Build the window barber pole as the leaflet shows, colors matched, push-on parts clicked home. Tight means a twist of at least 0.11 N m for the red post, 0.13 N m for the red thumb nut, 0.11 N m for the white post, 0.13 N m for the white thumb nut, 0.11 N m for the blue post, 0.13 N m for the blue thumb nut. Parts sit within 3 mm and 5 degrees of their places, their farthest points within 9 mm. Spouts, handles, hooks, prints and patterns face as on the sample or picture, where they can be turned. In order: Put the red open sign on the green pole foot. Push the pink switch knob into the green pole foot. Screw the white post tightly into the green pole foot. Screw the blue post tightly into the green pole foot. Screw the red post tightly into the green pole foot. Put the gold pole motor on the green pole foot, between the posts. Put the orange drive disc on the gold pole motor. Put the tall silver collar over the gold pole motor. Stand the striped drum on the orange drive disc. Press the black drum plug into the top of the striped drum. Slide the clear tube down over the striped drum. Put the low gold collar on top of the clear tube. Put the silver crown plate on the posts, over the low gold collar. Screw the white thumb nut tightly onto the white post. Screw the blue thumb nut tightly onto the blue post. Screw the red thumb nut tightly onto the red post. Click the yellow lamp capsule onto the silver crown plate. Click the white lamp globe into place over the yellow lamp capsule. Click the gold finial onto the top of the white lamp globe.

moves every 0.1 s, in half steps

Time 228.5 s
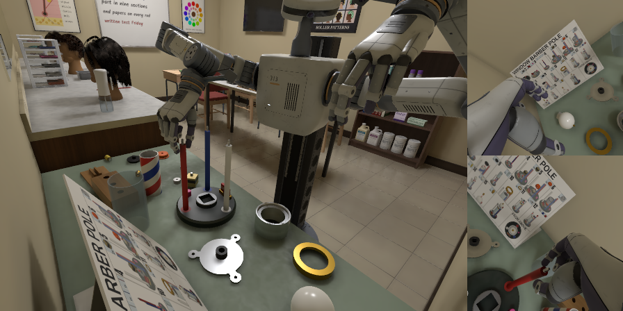C526 R471561388501600498449499414015t515526624i516568625m506543574r490540566l478539559e446502485 L550522344497600504579500561080t515501624i523409626m506405625r490460566l479461560e637520373

L436532556521498519500t500488500i500510500m500512500
R500486500 L428538566525498521500t500488500i500511500m500512500
R500464500 L426540568527498523500t500489500i500511500m500512500
R488454514500496500500 L424542570527498523500t500489500i500511500m500512500e490514494
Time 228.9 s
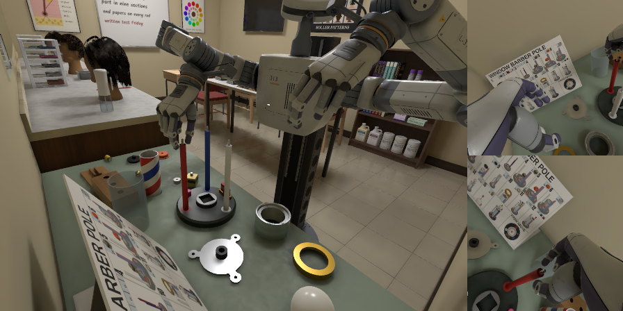C526 R471557388501600498449499414015t515525624i516568625m506543574r490540566l478539559e446501485 L534530358483596521578500563052t515488625i523421626m506419625r490460566l479461560e635523371

R471460533500488502500 L424542570527498523500t500490500i500512500m500512500e490512494
R450486555500480502500 L424540570527498523500t500491500i500506500m500510500
R434516568500474502500e455524591 L424540570527498523500t500492500i500505500m500505500
R426538576502472502500e455538601 L424542570527498523500t500497500m500503500
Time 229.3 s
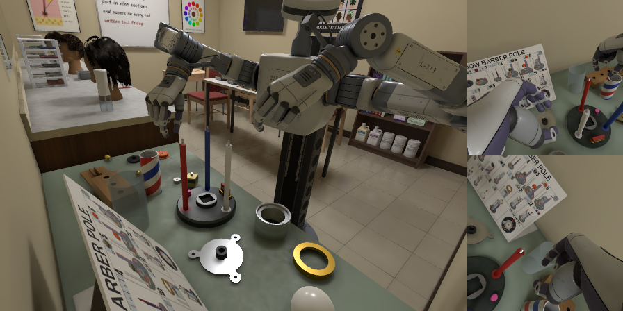C526 R460556400500600498462498407015t515525624i516568625m506543574r490540566l478539559e440502498 L519538373468586539577500564031t515477625i523431626m506431625r490460566l479461560e632526370

R426540578502472502500e463542601 L424542568525498523500
R426540578500470502500e469546603 L430540566525498521500t500499500
R428538578500470502500 L436536560523498519500t500498500
R430542582500470502500 L453534547518498514500
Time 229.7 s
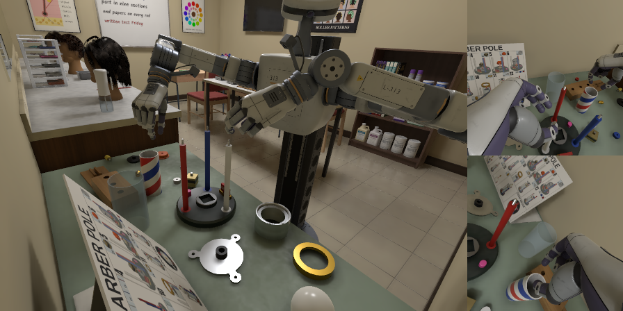C526 R447563413499600498480498402015t515525624i516568625m506543574r490540566l478539559e433511519 L506544385457575551576500565029t515476625i523432626m506432625r490460566l479461560e625531367

R436542586502470504500 L471532527510500508500
R443540590502470504500 L490522510504500504500
R455540595500470504500 L498510502
R467540601500470502500
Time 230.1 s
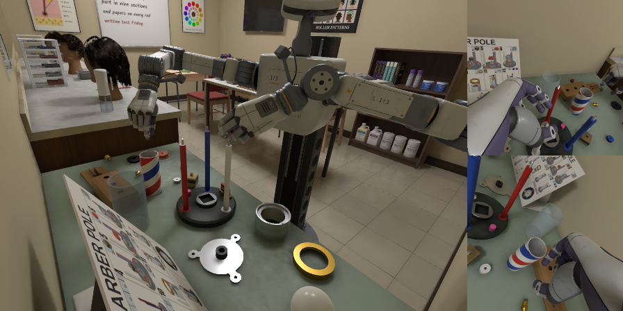C526 R435572434497600498503498400015t515525624i516568625m506543574r490540566l478539559e433521539 L502549389454571554576500565028t515475625i523432626m506432625r490460566l479461560e623534366

R477540605502470502500
R483540606502470502500
R487540606500470504500
R489540606500470504500
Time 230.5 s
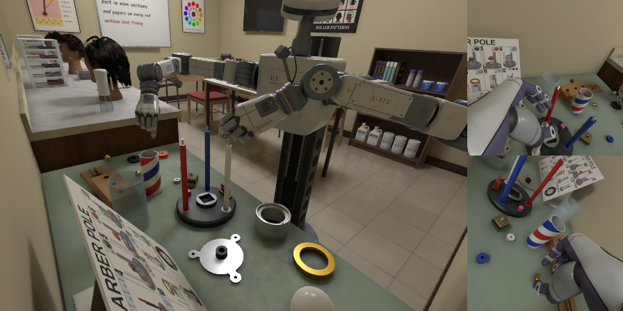C526 R432580456495600497523498403015t515525624i516568625m506543574r490540566l478539559e439529558 L502549389454571554576500565028t515475625i523432626m506432625r490460566l479461560e623533366

R491540606502470502500 L500500500
R489538600502472502500
R489534592502474502500
R492528574502478502500
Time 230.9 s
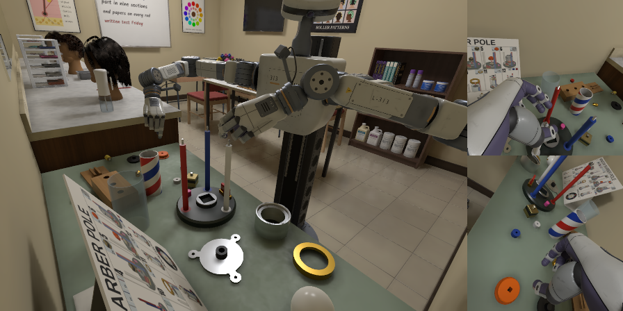C526 R430588476494600497541499409015t515525624i516568625m506543574r490540566l478539559e447533573 L502549389454571554576500565028t515475625i523432626m506432625r490460566l479461560e623533366

R495518552502484502500
R497510528
hold
R500502502
hold
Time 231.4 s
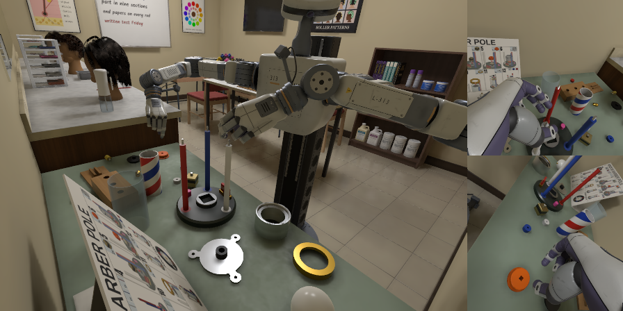C526 R429590481493600497546500411015t515525624i516568625m506543574r490540566l478539559e450534577 L502549389454571554576500565028t515475625i523432626m506432625r490460566l479461560e623533366

hold
L498520500
L498540498
L498554498
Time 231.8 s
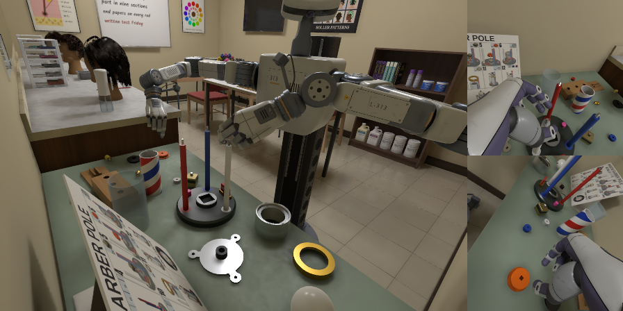C526 R429590481493600497546500411015t515525624i516568625m506543574r490540566l478539559e450534577 L502553389454571554576500565028t515475625i523432626m506432625r490460566l479461560e623535366

L498552498
L500548500
L500536500
L500520500
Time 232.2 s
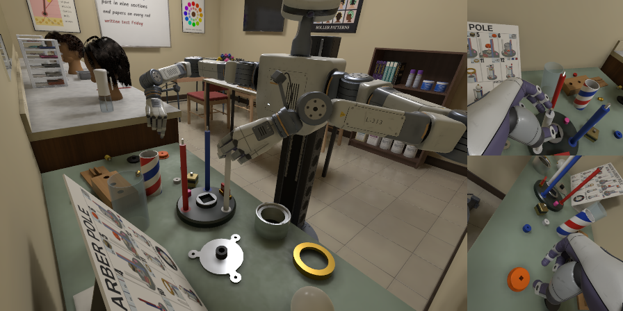C526 R429590481493600497546500411015t515525624i516568625m506543574r490540566l478539559e450534576 L501563389454571554576500565028t515475625i523432626m506432625r490460566l479461560e624539367

L500508500
hold
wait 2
Lt500494500i500506500m500505500
hold
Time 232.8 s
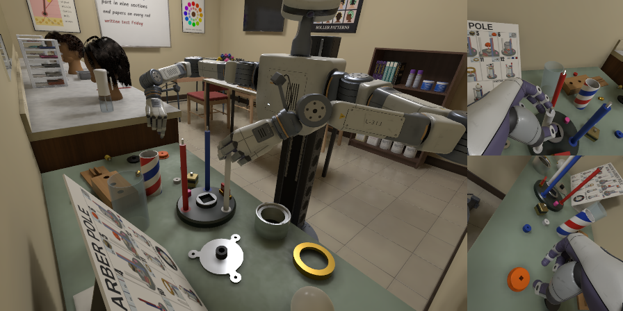C526 R429590481493600497546500411015t515525624i516568625m506543574r490540566l478539559e450534576 L501563389454571554576500565023t515472625i523435626m506434626r490460566l479461560e624539367

Lt500494500i500506500m500505500
Lt500495500i500506500m501505500
Lt500495500i500506500m501505500
Lt500499500i500507500m500505500
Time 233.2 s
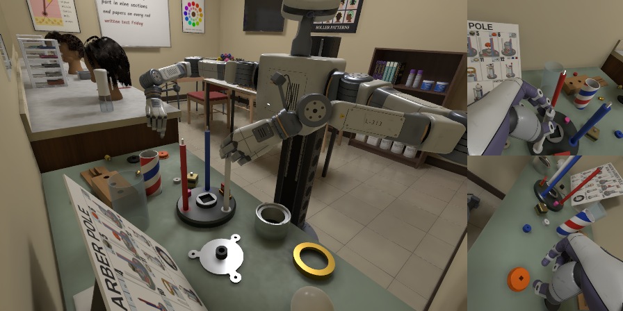C526 R429590481493600497546500411015t515525624i516568625m506543574r490540566l478539559e450534576 L501563389454571554576500565012t515467625i524441626m507440626r490460566l479461560e624539367

Li500502499m500506499
Lt501486495i499508497m499506497l500500499
Lt504462482i496518491m499515491r500499498l500500498
Lt508447464i494528485m498524484r500500497l501500497
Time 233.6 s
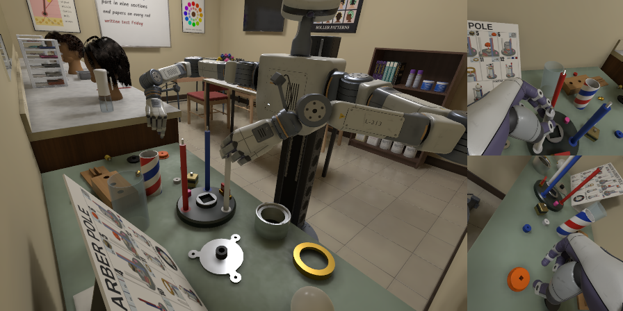C526 R429590481493600497546500411015t515525624i516568625m506543574r490540566l478539559e450534577 L501563389454571554576500565008t515465624i523443626m507442625r490460565l479461559e624539367

L500500500t510445458i493531482m498527482r500500497
Lt510446459i494531482r500500497l501499497
Lr500500497
Lr500500497l500500498
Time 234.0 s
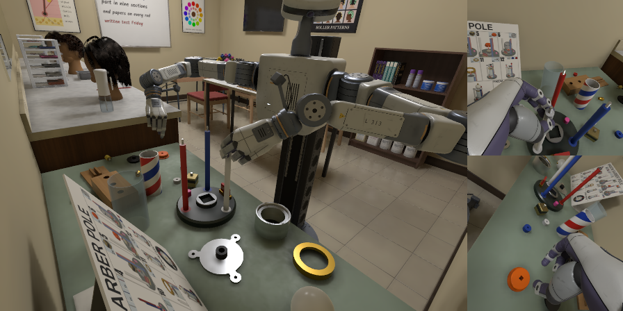C526 R429590481493600497546500411015t515525624i516568625m506543574r490540566l478539559e450534577 L501563389454571554576500565007t515465624i524443625m506442625r490460561l479460555e624539367

Lr500500497l500500498
L500500498500502500500
L498500498500512500500r500499497l500499498
L498500496500522500500
L496500496502528500500
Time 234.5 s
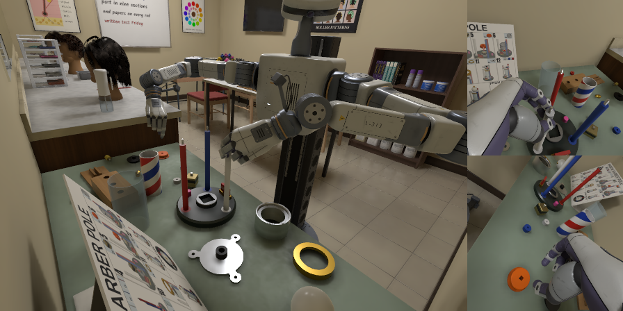C526 R429590481493600497546500411015t515525624i516568625m506543574r490540566l478539559e450534576 L501563389457571555579501561007t515465624i524443625m506442625r490460558l479460553e624539367

L496500496502528500500r500499499l500499499
L496500498500530500500
L496500498500530500500
L496500498502530498500r499499499l500499499
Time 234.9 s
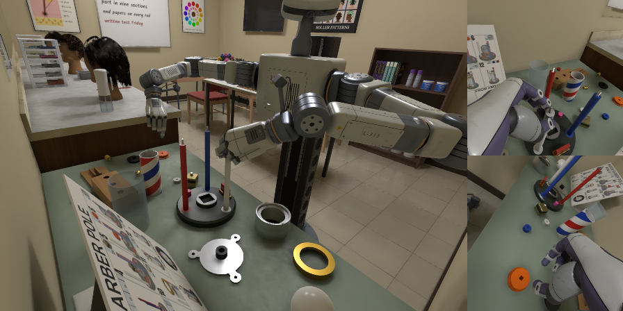C526 R429590481493600497546500411015t515525624i516568625m506543574r490540566l478539559e450534576 L501563389470571563591501542007t517465624i524444625m506443624r490459557l478459552e620542366

L498500498502530498500e474508495
L498500498500530500500
L498500500500528500500
L498498500502522498500t508445458m499525484r500499500
